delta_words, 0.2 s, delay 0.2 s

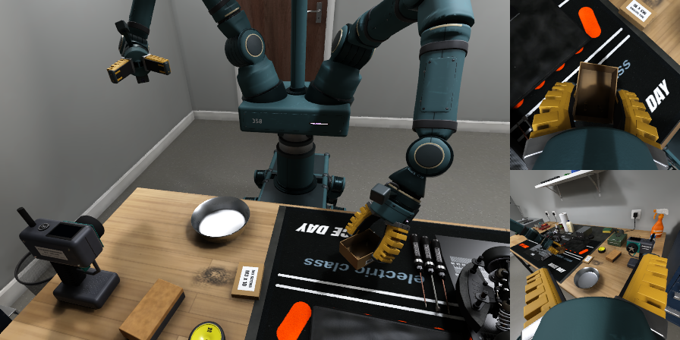R -297 180 723, 37 15 -91, -93 0 -38, 87. L 192 444 379, -52 80 -28, -41 5 91, 49. Camera 525, -4 56 83, 100 6 0

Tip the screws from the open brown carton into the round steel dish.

R right 0 L left 57 up 12 away 30 tipnear 10 cw 4 tipright 12 close 4
